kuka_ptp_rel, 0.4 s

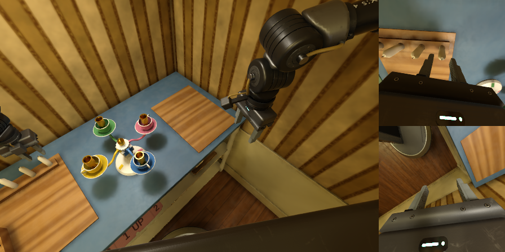R joints 113 35 -115 132 -69 7 -100, 410 -234 1081, 0 0 -100, 97 24 0, 70. L joints 83 46 -123 53 -56 18 -50, 554 559 877, 0 0 -100, 44 -90 0, 39. Torso joints 840. Base. Camera 123 -12 1527, 59 -9 -80, -16 -99 0

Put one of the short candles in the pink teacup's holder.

R: PTP_REL {A1 0.00, A2 -0.02, A3 0.01, A4 0.04, A5 0.00, A6 -0.01, A7 0.05}
L: PTP_REL {A1 -5.41, A2 -2.55, A3 0.28, A4 -5.70, A5 4.12, A6 1.60, A7 -0.52}
